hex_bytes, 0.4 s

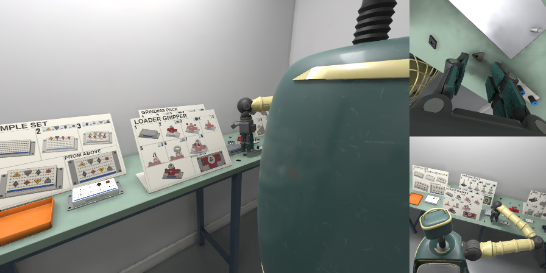R 233 347 963, 9 99 -6, 53 1 85, 43. Base. Camera 1276, -1 28 96, 100 2 0

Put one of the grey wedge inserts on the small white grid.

8087C89267FD8007E4A80800800800
